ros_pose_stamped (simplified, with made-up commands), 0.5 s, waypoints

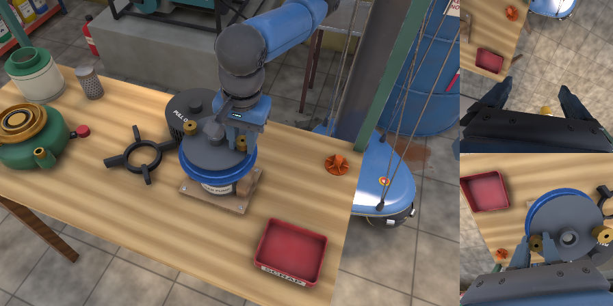R 550 -413 183, -1 0 -100, -21 -98 0, 27. L 637 -39 327, 0 0 -100, 0 100 0, 94. Base. Camera 973 -350 716, -59 -13 -80, -15 99 -4
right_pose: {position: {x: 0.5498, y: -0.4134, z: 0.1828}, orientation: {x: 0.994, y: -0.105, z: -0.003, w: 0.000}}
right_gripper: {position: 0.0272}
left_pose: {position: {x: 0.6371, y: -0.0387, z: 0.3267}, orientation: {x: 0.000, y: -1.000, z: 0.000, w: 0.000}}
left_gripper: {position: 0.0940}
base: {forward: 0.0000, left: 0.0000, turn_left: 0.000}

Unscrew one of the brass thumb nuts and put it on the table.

right_pose: {position: {x: 0.5499, y: -0.4121, z: 0.1833}, orientation: {x: 0.898, y: 0.441, z: 0.001, w: -0.002}}
right_gripper: {position: 0.0000}
left_pose: {position: {x: 0.6374, y: -0.0381, z: 0.3266}, orientation: {x: 0.000, y: -1.000, z: 0.000, w: 0.000}}
base: {forward: 0.0000, left: 0.0001, turn_left: 0.000}
